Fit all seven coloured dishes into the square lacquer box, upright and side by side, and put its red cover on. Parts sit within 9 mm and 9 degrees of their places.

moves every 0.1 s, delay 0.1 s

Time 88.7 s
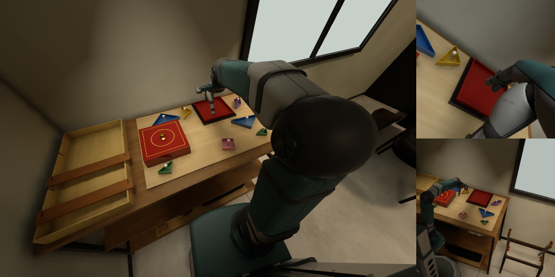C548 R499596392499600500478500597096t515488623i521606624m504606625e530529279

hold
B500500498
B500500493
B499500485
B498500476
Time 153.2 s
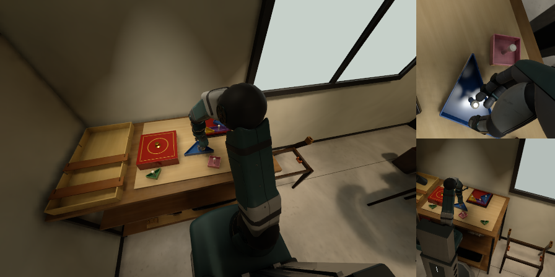C548 R482655382461580546551560439023t515528625i524566626m506566625e514541310

R500512501
R500515500
R501515500
R501515500
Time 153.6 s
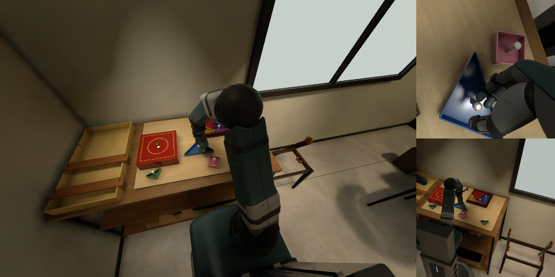C548 R482661382461580546551560439023t515528625i524566626m506566625e512543313

R500513500
R500508500
hold
hold
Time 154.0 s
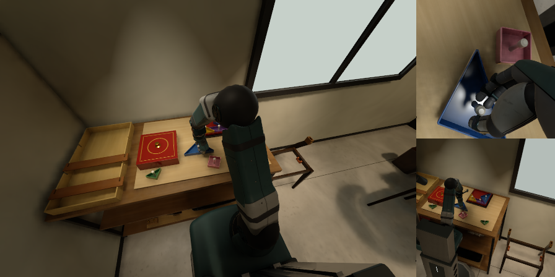C548 R482664382461580546551560439022t515528625i524566626m506565625e512544315

R500501501t500507500i500494500m500496501
R500502500
R500503500i500494500m500496501
Rt500501500i500494500m500494500
R500502500t500501499i500494500m500494500
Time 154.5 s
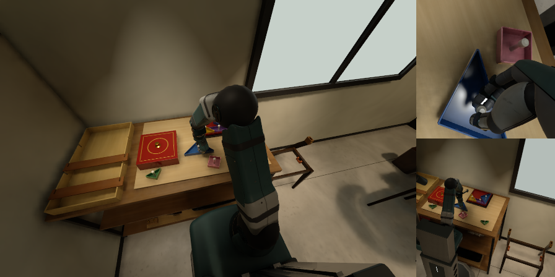C548 R482665382461580546551560439013t515532625i524560626m506561626e512544315

R500503500t500504499i500498500m500499500
R499503500t500508498i499499499m500499499
R500503500
Rm500501499
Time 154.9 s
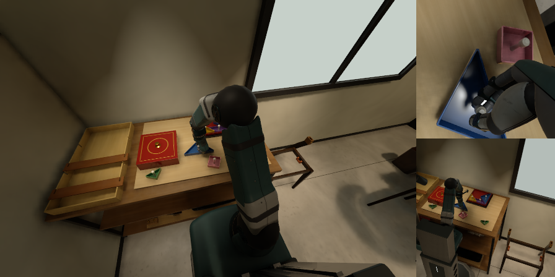C548 R482665382461580546551560439011t515531625i524558626m506558625e511545315

Rm500501500
R500502500
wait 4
R500493500
R500483500
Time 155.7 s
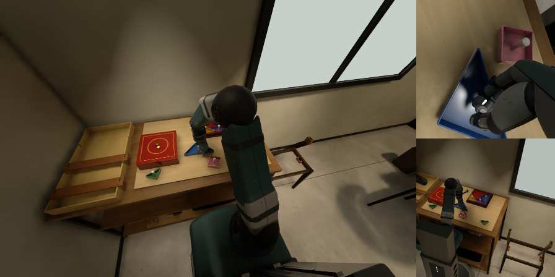C548 R482665382462580546551560439011t515533625i524559626m506559625e512544315

R500474500
R501470500500498500500t500503499m500498499
R503474502500493500500
R506480503500487500500
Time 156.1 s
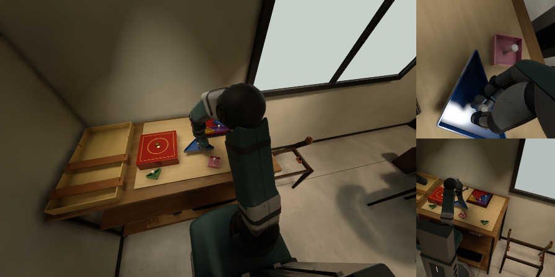C548 R483654382460580544554560441010t515535624i524560626m506560626e514540310

R508487504501483500500
R508491504501481500500
R508494505501479500500
R508496506501478500500
